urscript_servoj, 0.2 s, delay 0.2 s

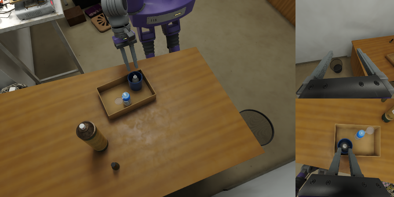R joints 25 0 134 17 62 147, 361 -305 121, 42 3 -91, 7 -100 -1, 23. L joints 36 -41 86 62 48 112, 349 257 401, 87 -14 -47, -12 -99 6, 80. Torso joints 290. Camera 820 -400 733, -43 15 -89, 35 94 -1
servoj([0.4296, -0.0058, 2.3370, 0.2910, 1.0784, 2.5697]) # right
rq_move(183) # right
servoj([0.6317, -0.7138, 1.5019, 1.0833, 0.8397, 1.9545]) # left
rq_move(0) # left
set_torso([0.290])

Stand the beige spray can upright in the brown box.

servoj([0.4691, -0.0455, 2.2045, 0.3018, 1.0853, 2.5525]) # right
rq_move(56) # right
servoj([0.6286, -0.7127, 1.5024, 1.0812, 0.8371, 1.9568]) # left
